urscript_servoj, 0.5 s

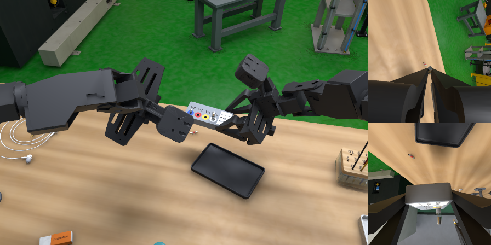R joints 28 10 112 71 36 -100, 436 -143 132, 25 76 -59, -96 27 -6, 46. L joints 65 28 68 -38 62 -39, 404 1 180, 65 -12 -75, 66 -39 64, 4. Camera -37 -131 595, 70 11 -71, 13 -99 -2
servoj([0.4859, 0.1804, 1.9500, 1.2335, 0.6318, -1.7501]) # right
rq_move(78) # right
servoj([1.1280, 0.4943, 1.1830, -0.6556, 1.0897, -0.6880]) # left
rq_move(240) # left

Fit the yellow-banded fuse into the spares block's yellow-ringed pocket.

servoj([0.4899, 0.1725, 1.9507, 1.2168, 0.6200, -1.7481]) # right
rq_move(117) # right
servoj([1.1155, 0.5207, 1.0928, -0.5524, 1.0184, -1.5139]) # left
rq_move(255) # left
